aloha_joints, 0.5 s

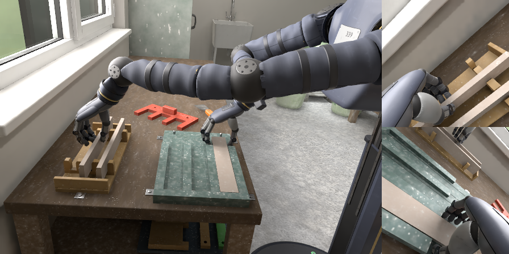R joints 60 25 -95 121 20 -92 94, 413 -17 877, 0 0 -100, 100 7 0, 55, tips 15 12 124, 21 82 126, 4 82 125, -12 82 122, -27 84 109. L joints 72 1 -57 27 43 -57 23, 765 96 918, -10 -1 -99, -99 4 10, 7, tips 18 -37 125, 22 -59 123, 5 -58 121, -12 -70 122, -28 -71 109. Torso joints 744. Base. Camera 483 848 1325, 3 -91 -42, -100 -6 6
[1.249, 0.020, -0.997, 0.468, 0.745, -1.000, 0.395, 0.07, 0.018, -0.037, 0.125, 0.022, -0.059, 0.123, 0.005, -0.058, 0.121, -0.012, -0.070, 0.122, -0.028, -0.071, 0.109, 1.044, 0.443, -1.667, 2.118, 0.353, -1.598, 1.633, 0.58, 0.015, 0.012, 0.124, 0.021, 0.082, 0.126, 0.004, 0.082, 0.125, -0.012, 0.082, 0.122, -0.027, 0.084, 0.109, 0.744, 0.000, 0.000, 0.000]

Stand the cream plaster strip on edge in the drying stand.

[1.244, 0.019, -0.996, 0.463, 0.742, -0.991, 0.395, 0.00, 0.019, -0.053, 0.119, 0.021, -0.051, 0.120, 0.005, -0.051, 0.118, -0.012, -0.070, 0.122, -0.028, -0.072, 0.109, 1.044, 0.443, -1.667, 2.119, 0.353, -1.599, 1.633, 0.52, 0.015, 0.017, 0.124, 0.021, 0.077, 0.126, 0.004, 0.077, 0.125, -0.012, 0.077, 0.122, -0.027, 0.080, 0.109, 0.744, 0.000, 0.000, 0.000]
